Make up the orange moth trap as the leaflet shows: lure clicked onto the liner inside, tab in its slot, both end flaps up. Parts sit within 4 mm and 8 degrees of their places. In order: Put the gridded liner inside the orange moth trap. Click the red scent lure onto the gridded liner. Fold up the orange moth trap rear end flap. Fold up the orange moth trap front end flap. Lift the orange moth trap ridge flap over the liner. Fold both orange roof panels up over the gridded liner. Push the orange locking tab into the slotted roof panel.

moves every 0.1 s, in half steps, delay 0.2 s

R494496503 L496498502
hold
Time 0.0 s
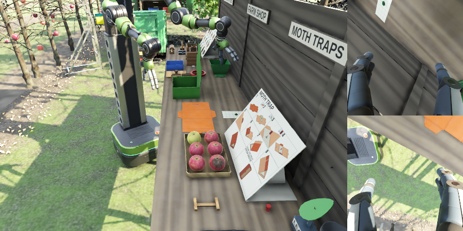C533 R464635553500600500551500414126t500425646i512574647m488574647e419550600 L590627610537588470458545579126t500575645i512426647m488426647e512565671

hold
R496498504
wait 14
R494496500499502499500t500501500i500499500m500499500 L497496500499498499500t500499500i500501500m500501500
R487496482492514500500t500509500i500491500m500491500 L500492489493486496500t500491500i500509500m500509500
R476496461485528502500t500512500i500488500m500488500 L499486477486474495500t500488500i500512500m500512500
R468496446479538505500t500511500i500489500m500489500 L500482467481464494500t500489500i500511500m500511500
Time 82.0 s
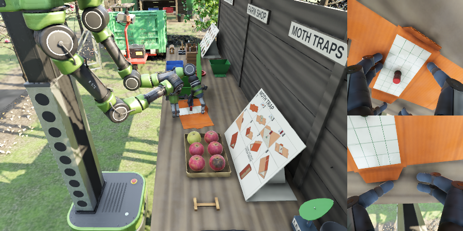C533 R500681536502600490518490402043t500470629i512530631m488530631e433633474 L534681554501600501557501418095t500557645i512445647m488444646e438635562

R521502501
R521506501
R518508501t500497502
R518512501t500496503
R517516499
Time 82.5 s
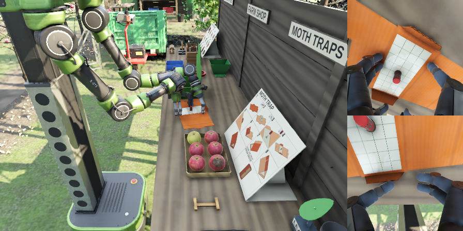C533 R504679537502600491517491402042t500471628i512530631m488530631e436632475 L534681554500600501557501418096t500557645i512445647m488444646e438635562

R516512501 Li500501501
R517508502 Lm500502502
R514508502
R510500501
R500492500 Lm500503501
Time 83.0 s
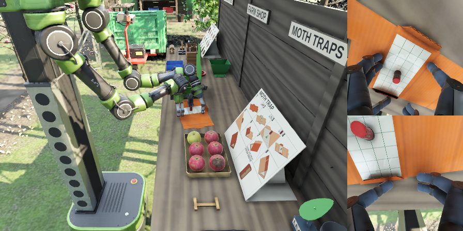C533 R507682537502599490517490402045t500468630i512530631m488530631e438630476 L534681554500600501557501418095t500557645i512444647m488444647e438636562

R491482498t500499500
R481476496t500500499 Lt500500501
R476470497
R476470497t500501500
R483478498t500501500 Lm500502501
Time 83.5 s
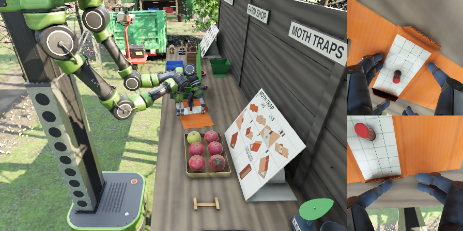C533 R505679537502599490517490402046t500467630i512530631m488530631e437631475 L534681554500600501557501418095t500557646i512444647m488444647e438636562

Lt500496500i500503500m500503500
Lt500492500i500506500m500506500
Lt500490501i500507501m500507501
Rt500501500 Lt500493501i500505501m500506501
Li500506501
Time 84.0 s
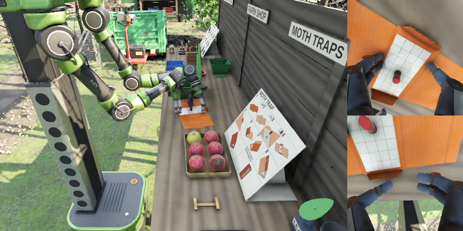C533 R503676536502599490517490402045t500468630i512530631m488530631e435632475 L534681554501600501557500418095t500556646i512444646m488443646e438636562

Lt500495500i500505501m500505501
Lt500496500i500504501
R501500501 Lt500497501m500504501
Lt500497501
R501500501 Li500503501
Lm500503501
Lt500498501
Lt500498500
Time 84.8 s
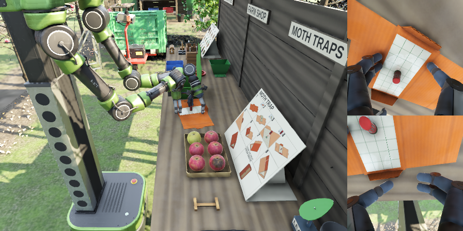C533 R503676537502599490517490402044t500469630i512530631m488530631e436632475 L534681554501600501557501418095t500556645i512444646m488443646e438636562

hold
R509498484501500501500t500509500i500491500m500492500
R529492456504500501500t500513500i500488500m500488500 L490524499
R547488429507500501500t500512500i500488500m500488500 L490528499
R559488413507500501500t500502499i500498500m500499500 L490530499
R563496411507500501500t500504498i500497499m500497499
R566504417507500501500t500501500i500499500m500499500
R568514424507500501500t500504499i500497499m500497499
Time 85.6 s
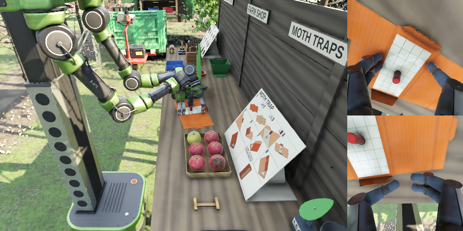C533 R510674526501600494517494402023t500480630i512519631m488520631e439632470 L534681554501600502557501418095t500556645i512444646m488443646e438636562

R569520428507500501500t500505498i500496499m500496499
R569524431t500501500i500498500m500498500
R569526431504500501500t500501500i500499500
R557522444504500501500t500498502
R537514463
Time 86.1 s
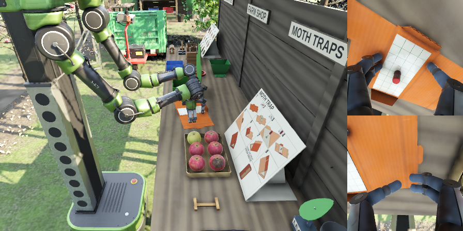C533 R525678510500600499517499401014t500485628i512516630m488516630e447628465 L534681554501600502557501418095t500556645i512444646m488443646e438636562

hold
hold
hold
hold
hold
hold
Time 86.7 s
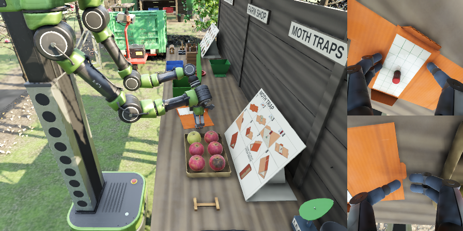C533 R531680504500600500517500401016t500483630i512516630m488516630e451627463 L534681554501600501557501418095t500556645i512444646m488443646e438636562

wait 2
R500514503496500499500
R499526504494500497500
R499528504501500499500
R497522503513500501500
R499514501521500503500
R499512501526500505500
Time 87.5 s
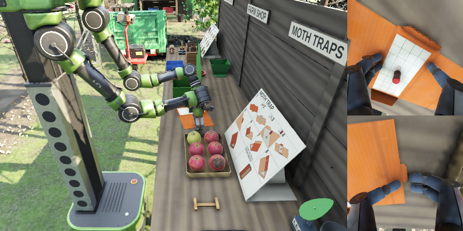C533 R531684505500600501517501401016t500483630i512516630m488516630e450627464 L534681554501600501557501418095t500556645i512444646m488443646e438636562

R500508506519500504500
R498504511
R498502514
R496502516t500499500
R498500514490500499500i500499500
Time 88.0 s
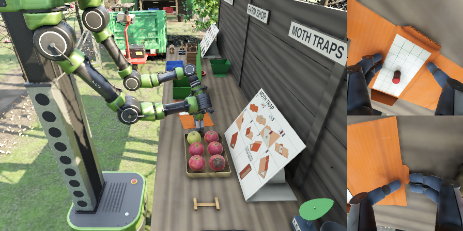C533 R530685506498599512517512402017t500483630i512518630m488516630e451627462 L534681554501600502557501418095t500556645i512444646m488443646e438636562

R498498511480500498500
R498498511473500497500i500496500
R499498510472500495500i500494499
R498496509472500495500t500502499i500496498m500499500
R499496507472500495500t500503498m500498499
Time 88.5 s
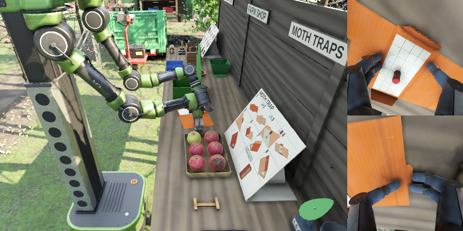C533 R530685507500600500516500401018t500483629i512521633m488516630e451627465 L534681554501600502557501418095t500556645i512443646m488443646e438636562

R498496509472500495500t500504498i500494496m500497499
R500494508474500495500
R499486507489500498500t500497502i500494498m500501501
R500482500504500501500i500492497
R501484487519500504500i500491497
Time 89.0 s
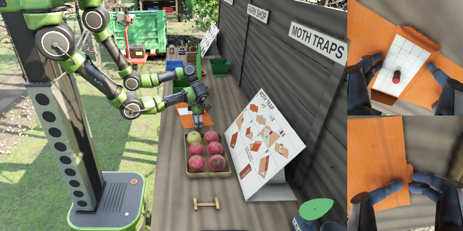C533 R530684508503598482516482403015t500486627i512522632m488514629e451625469 L534681554501600502557501418095t500556645i512444646m488443646e438636562

R505496472526500505500i500497499
R505510474531500504500i500501500
R504522484531500504500i500502501
R500520500526500505500
R500514508517500502500
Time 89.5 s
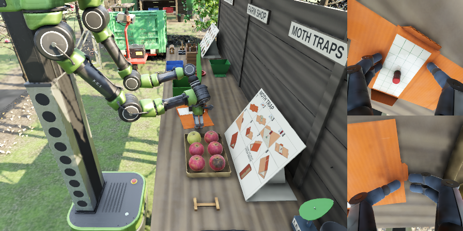C533 R530684505500600502516502401016t500483629i512516630m488516630e450627464 L534681554501600502557501418095t500556645i512444646m488443646e438636562

R499504513500500500500
R498500514486500498500
R496498516479500497500
R498498517479500497500
R498498517484500496500
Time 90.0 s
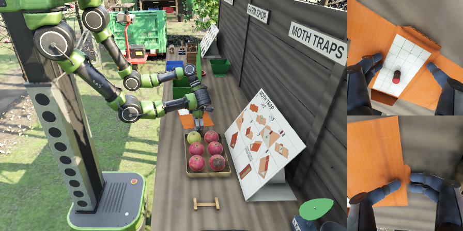C533 R530685507500600500516500401017t500483629i512518632m488516630e450627464 L534681554501600502557501418095t500556645i512444646m488443646e438636562

R499498516490500499500
R499500513497500500500
R498502511504500501500
R499502510514500502500
R498504509520500502500
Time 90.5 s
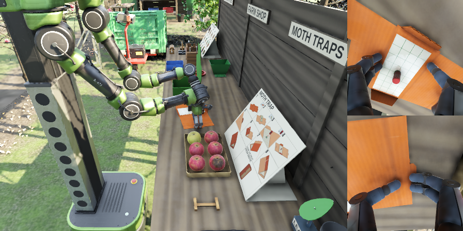C533 R530684510501600494516494402016t500483629i512516631m488516630e451626467 L534681554501600501557501418095t500556645i512444646m488443646e438636562

R500504506521500503500
R500502503519500504500
R500498500504500501500
R500494497489500498500
R500490497477500495500
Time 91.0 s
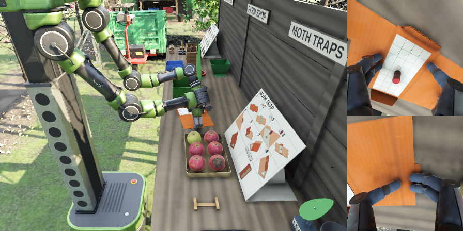C533 R529685511499600506516506402016t500483629i512516631m488516630e451627465 L534681554501600502557501418095t500556645i512444646m488443646e438636562

R501488496474500495500
R501484496480500498500
R501482493
R504484481501500501500
R505490472510500501500
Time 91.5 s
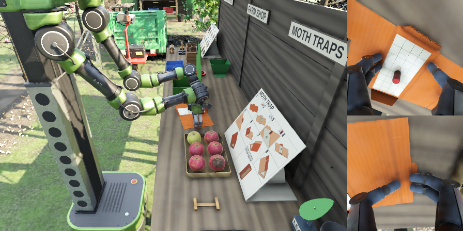C533 R530682510501600492516492402016t500483629i512516631m488516630e451626467 L534681554501600501557501418095t500556645i512444646m488443646e438636562

R506496473
hold
R501500496
hold
hold
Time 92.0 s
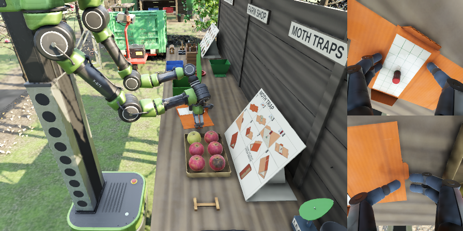C533 R530681506501600497516497401016t500483629i512516631m488516630e450627465 L534681554501600501557501418095t500556645i512444646m488443646e438636562

R501512496497500500500
R502524491
R504526493507498501500
R501520496519500504500
R501512499528500505500
R500510500530500506500
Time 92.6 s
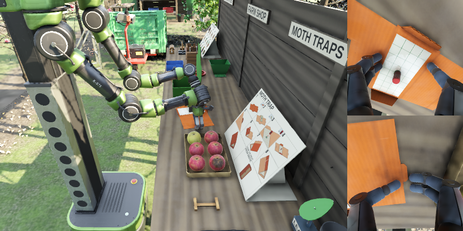C533 R531684505500600498517498401016t500483629i512516631m488516630e451627464 L534681554501600501557501418095t500556645i512444646m488443646e438636562

R499506504524500503500
R499504510514500502500
R496504516
R496504519
hold
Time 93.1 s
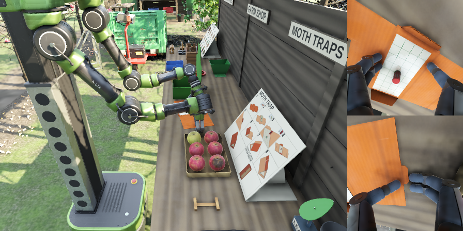C533 R531685506498599514516515402016t500483629i512516630m488516630e451627461 L534681554501600502557501418095t500556645i512444646m488443646e438636562

hold
Ri500496500
hold
Ri500495500
Ri500494500
R498506509i500493500
R498506511496498502500
R498504514489498500500i500492499
R496504516480498498500i500491499
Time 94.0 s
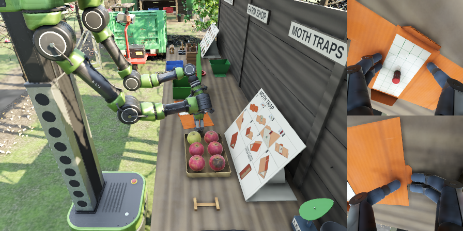C533 R530685507498599515516515402018t500483629i512520631m488516630e451627462 L534681554501600502557501418095t500556645i512444646m488443646e438636562

R496502516474500495500
R496500516472500495500i500489497
R496500513472500495500i500487496
R496498513473498497500i500486495
R496498513473498497500i500485494
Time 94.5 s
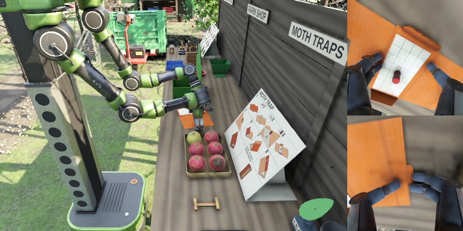C533 R530684508500600499516499401019t500483629i512522634m488516630e451626466 L534681554501600502557501418095t500555645i512443646m488443646e438636562

R498498514473498497500i500484493
R498492511
R498484509497500500500i500483492
R500482497511500502500i500482491
R502488480521500503500i500482490
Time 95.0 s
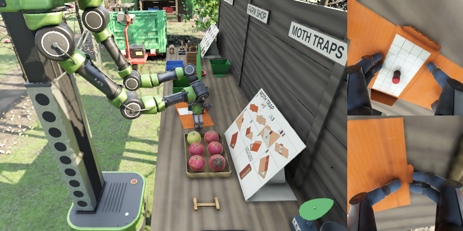C533 R530684508503598483516482403018t500483629i512522635m488516630e451625469 L534681554501600502557501418095t500556645i512443646m488443646e438636562

R505496472521500503500i500495496
R503498476i500507502
R502500489i500510504
Ri500508504
Ri500505502 L489530500
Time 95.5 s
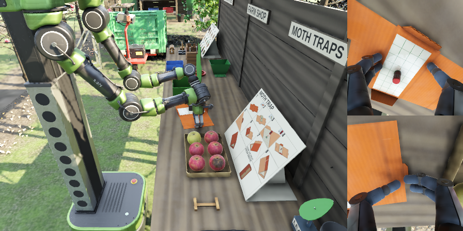C533 R530681505501600494516494402013t500483629i512509628m488516630e451626465 L534681554501600502557501418095t500556645i512444646m488443646e438636562

hold
hold
R500508500
R500516500
R500520500510500501500
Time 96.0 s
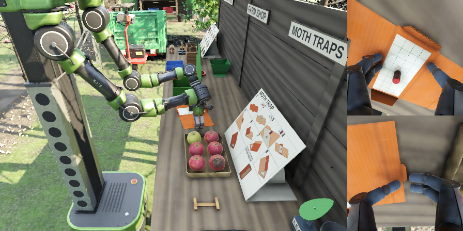C533 R531682505501600495516494402016t500483629i512516630m488516630e451626465 L534681554501600502557501418095t500556645i512444646m488443646e438636562

R500518500521500503500
R500512503524500503500
R499506507519500504500
R499502510506500500500
R498502511494500500500
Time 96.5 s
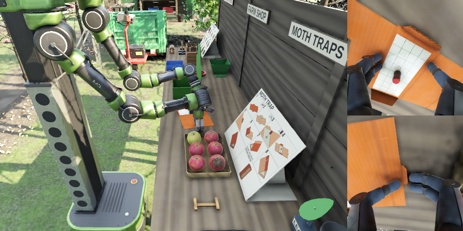C533 R531685505499600506516506402016t500483629i512516630m488516630e451627463 L534681554501600502557501418095t500556645i512444646m488443646e438636562

R498500514483500498500
R496498516477500498500
R496498519479498497500
R496498519483498498500i500497500
R498500517493500499500t500499501
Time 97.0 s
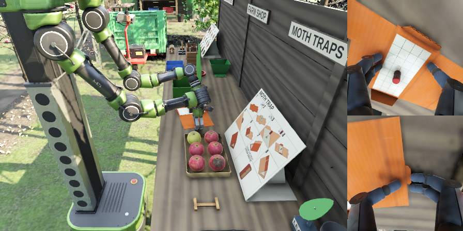C533 R530684507500600496516496401017t500483629i512520631m488516630e451626466 L534681554501600502557501418095t500556645i512444646m488443646e438636562

R496502516501500501500i500493499
R496506516511500502500i500491498
R496510516519498504500i500489497
R496512513521498503500i500488497
R497514506521500503500i500490498
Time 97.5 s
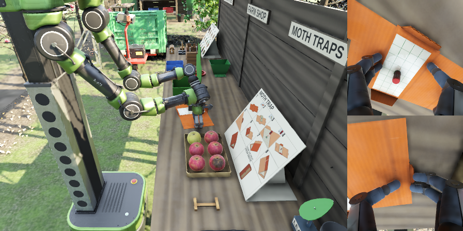C533 R530683510500600498516498401018t500482630i512519630m488516630e451626466 L534681554501600502557501418095t500556645i512444646m488443646e438636562

R499506501514500502500i500494499
Rt500499500
R500498500494500500500i500500501
R500494497483500498500i500501501
R500490497476500497500i500503502m500501501
